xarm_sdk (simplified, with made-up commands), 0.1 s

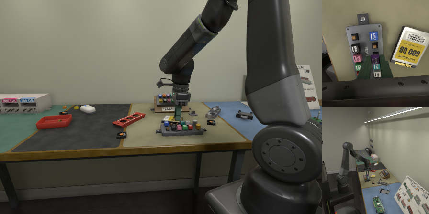R 465 66 60, 2 5 -100, 96 -28 0, 18. Base. Camera -116 378 323, 88 -35 -31, -37 -93 1
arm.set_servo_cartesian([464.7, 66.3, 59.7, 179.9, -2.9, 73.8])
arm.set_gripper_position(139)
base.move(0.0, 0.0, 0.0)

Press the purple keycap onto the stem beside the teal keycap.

arm.set_servo_cartesian([464.7, 66.3, 58.6, 179.9, -2.9, 74.0])
arm.set_gripper_position(92)
